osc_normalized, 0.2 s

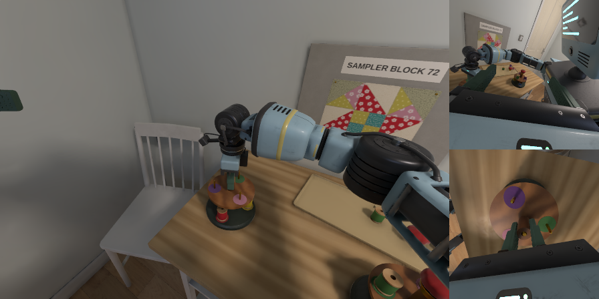R 621 -134 924, 0 0 -100, 93 -36 0, 23. L 374 163 1277, -5 -100 -7, -99 4 12, 110. Base. Camera 198 -19 1337, 81 -18 -55, -22 -98 0

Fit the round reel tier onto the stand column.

[0.001, -0.001, -0.045, 0.000, 0.000, 0.000, 0.77, 0.000, 0.000, 0.000, 0.000, 0.000, 0.000, -1.00, 0.000, 0.000, 0.000]
